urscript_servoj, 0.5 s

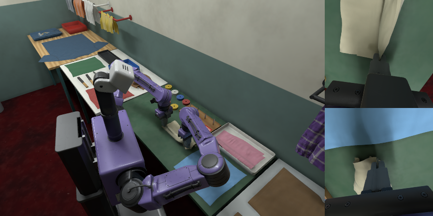R joints 114 18 78 105 -39 -96 6, 402 14 35, 0 0 -100, -96 -27 0, 3. L joints 149 61 43 137 -39 -93 16, 345 210 35, 0 0 -100, -96 -28 0, 2. Torso joints 543. Base. Camera 47 -633 887, 25 73 -63, 94 -35 -3
servoj([1.9958, 0.3223, 1.3539, 1.8373, -0.6862, -1.6811, 0.0985]) # right
rq_move(247) # right
servoj([2.6042, 1.0646, 0.7517, 2.3965, -0.6794, -1.6251, 0.2871]) # left
rq_move(249) # left
set_torso([0.543])
set_base([0.000, 0.000, 0.0000])

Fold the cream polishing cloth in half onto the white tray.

servoj([2.0388, 0.3232, 1.3636, 1.8398, -0.6331, -1.6989, 0.1231]) # right
rq_move(255) # right
servoj([2.6044, 1.0643, 0.7517, 2.3960, -0.6785, -1.6258, 0.2867]) # left
rq_move(253) # left
